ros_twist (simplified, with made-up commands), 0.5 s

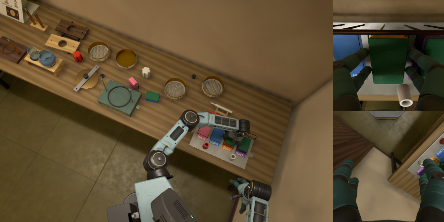R 411 19 1116, 0 0 -100, 0 100 0, 112, tips 19 -66 131, 19 66 131, -19 66 131, -19 -66 131. L 566 338 821, 0 0 -100, 79 -61 0, 63, tips 19 39 131, 19 -40 131, -19 -40 131, -19 40 131. Base. Camera 30 32 2283, 12 36 -93, 97 -23 4

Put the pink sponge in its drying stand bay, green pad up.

right_twist: {linear: {x: 0.000, y: 0.000, z: 0.000}, angular: {x: 0.00, y: 0.00, z: 0.00}}
right_gripper: {position: 0.112}
right_thumb: {thumb_x: 0.000, thumb_y: 0.000, thumb_z: 0.000}
right_index: {index_x: 0.000, index_y: 0.000, index_z: 0.000}
right_middle: {middle_x: 0.000, middle_y: 0.000, middle_z: 0.000}
right_ring: {ring_x: 0.000, ring_y: 0.000, ring_z: 0.000}
left_twist: {linear: {x: -0.001, y: -0.003, z: 0.130}, angular: {x: -0.01, y: -0.01, z: 0.01}}
left_gripper: {position: 0.063}
left_thumb: {thumb_x: 0.000, thumb_y: 0.000, thumb_z: 0.000}
left_index: {index_x: 0.000, index_y: 0.000, index_z: 0.000}
left_middle: {middle_x: 0.000, middle_y: 0.000, middle_z: 0.000}
left_ring: {ring_x: 0.000, ring_y: 0.000, ring_z: 0.000}
cmd_vel: {linear: {x: 0.000, y: 0.000}, angular: {z: 0.000}}
